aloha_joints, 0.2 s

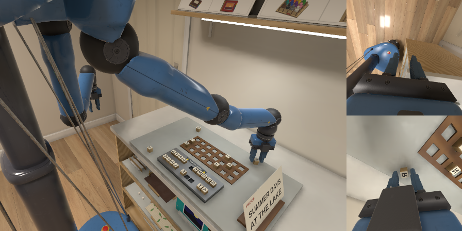R joints 15 49 30 0 -79 119, 663 -367 883, 0 0 -100, -73 69 0, 34. L joints 55 -7 121 0 -113 -145, 249 459 919, 0 0 -100, 100 0 0, 34. Torso joints 752. Base. Camera -104 -613 1502, 59 63 -51, 75 -66 4
[0.967, -0.128, 2.106, 0.005, -1.979, -2.533, 0.36, 0.255, 0.853, 0.520, 0.002, -1.373, 2.074, 0.36, 0.752, 0.000, 0.000, 0.000]

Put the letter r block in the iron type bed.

[0.968, -0.128, 2.106, 0.005, -1.979, -2.534, 0.36, 0.255, 0.853, 0.517, 0.003, -1.367, 2.074, 0.36, 0.752, 0.000, 0.000, 0.000]
